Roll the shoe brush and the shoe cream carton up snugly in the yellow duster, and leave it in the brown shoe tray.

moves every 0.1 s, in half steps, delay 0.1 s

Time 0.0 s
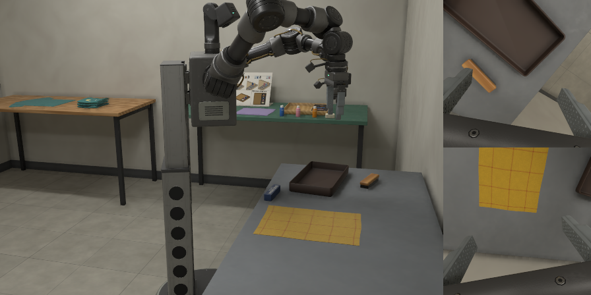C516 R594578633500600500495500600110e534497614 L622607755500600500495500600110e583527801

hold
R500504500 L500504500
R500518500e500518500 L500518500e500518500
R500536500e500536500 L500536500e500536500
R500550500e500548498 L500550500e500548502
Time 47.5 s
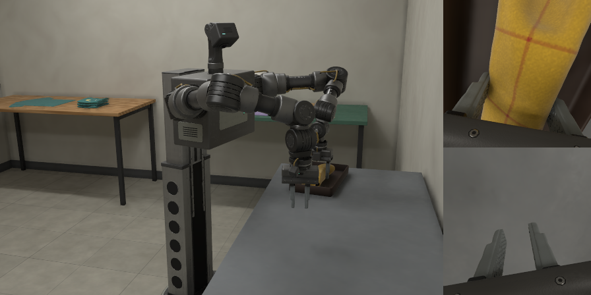C516 R560647596501600500401501516030e504554590 L605671740501600500590499457064e630571786

hold
hold
hold
L498494500
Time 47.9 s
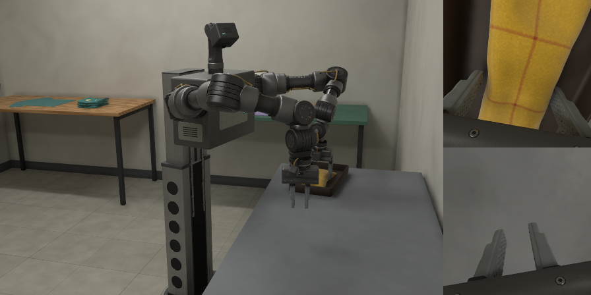C516 R561647597501600500401501516030e504554590 L605672740501600500590499457085e630571786

L498468500
L500440500
L502414498
L506402498
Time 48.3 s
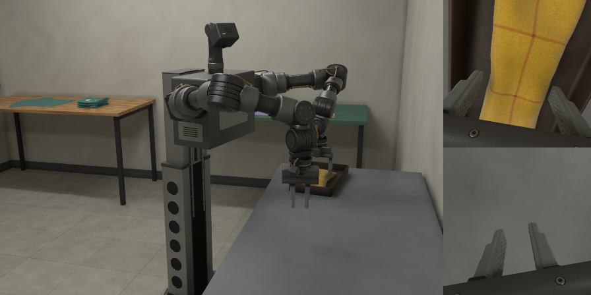C516 R561647596501600500401501516030e504554590 L605663740501600500590499457085e629563788

L518400494e484420522
L530404491
L542408487
L546416485e480444516
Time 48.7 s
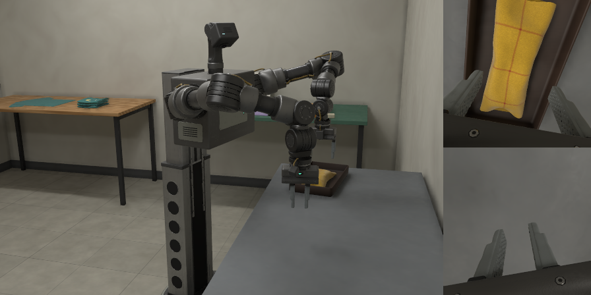C516 R560647597501600500401501516030e504554590 L609643739501600499590499457085e625549793

L542430487e478440506
L532446489e480448500
L518468494
hold
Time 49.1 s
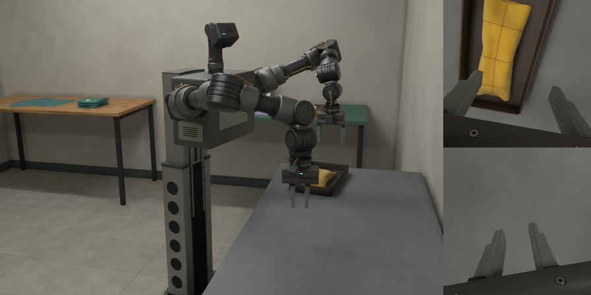C516 R560647597501600500401501516030e504554590 L617629736501600500590499457085e621539794

hold
L502502500
hold
hold
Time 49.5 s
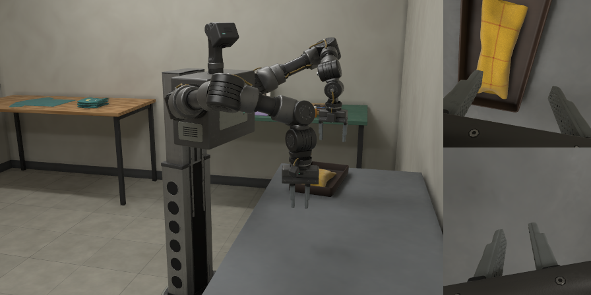C516 R561647597501600500401501516030e504554590 L617629736501600500590499457085e621539794

hold
hold
hold
hold
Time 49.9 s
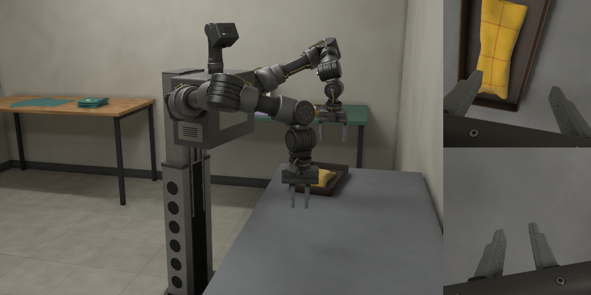C516 R561647597501600500401501516030e504554590 L617629736501600500590499457085e621539794

hold
hold
hold
hold
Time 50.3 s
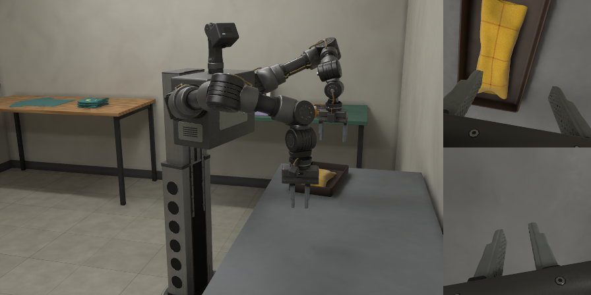C516 R560647596501600500401501516030e504554590 L617629736501600500590499457085e621539794

done
